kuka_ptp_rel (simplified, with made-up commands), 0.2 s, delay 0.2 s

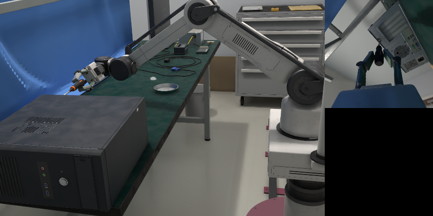R joints 8 58 123 90 100 -149, 836 131 150, -3 100 0, -51 -2 -86, 27. Torso joints 111. Camera 163 1339 563, 26 -89 -37, -96 -26 -6

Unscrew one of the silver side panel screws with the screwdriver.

PTP_REL {A1 0.01, A2 -0.23, A3 0.22, A4 -0.08, A5 -0.04, A6 23.91}
GRIP(0.0)
